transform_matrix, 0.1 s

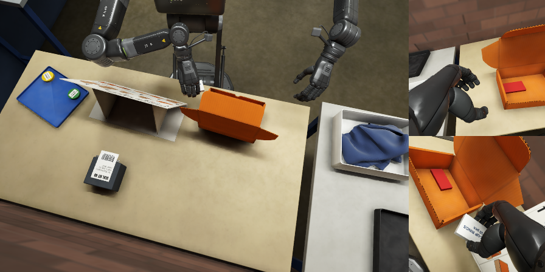R 363 37 934, 0 0 -100, 95 32 0, 43, tips 14 18 124, 21 76 125, 4 76 125, -12 76 122, -28 72 109. L 398 431 1016, 5 -46 -89, -100 0 -6, 51, tips 15 -14 124, 21 -79 125, 4 -80 125, -13 -81 122, -27 -83 109. Base. Camera 873 129 1818, -32 -4 -95, -6 100 -2
right matrix: -0.317 0.948 -0.005 0.363 0.948 0.317 0.001 0.037 0.002 -0.004 -1.000 0.934; gripper: 0.043; thumb: 0.014 0.018 0.124; index: 0.021 0.076 0.125; middle: 0.004 0.076 0.125; ring: -0.012 0.076 0.122; little: -0.028 0.072 0.109
left matrix: -0.030 -0.998 0.050 0.398 -0.889 0.004 -0.458 0.431 0.457 -0.058 -0.888 1.016; gripper: 0.051; thumb: 0.015 -0.014 0.124; index: 0.021 -0.079 0.125; middle: 0.004 -0.080 0.125; ring: -0.013 -0.081 0.122; little: -0.027 -0.083 0.109
base: 0.000 0.000 0.000

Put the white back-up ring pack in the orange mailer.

right matrix: -0.082 0.997 -0.001 0.380 0.997 0.082 0.000 0.086 0.000 -0.001 -1.000 0.929; gripper: 0.028; thumb: 0.016 0.058 0.110; index: 0.021 0.052 0.119; middle: 0.004 0.063 0.122; ring: -0.012 0.069 0.120
left matrix: -0.027 -0.999 0.045 0.396 -0.880 0.002 -0.474 0.433 0.473 -0.052 -0.879 1.017; gripper: 0.052; thumb: 0.015 -0.013 0.124; index: 0.021 -0.080 0.125; little: -0.028 -0.083 0.109
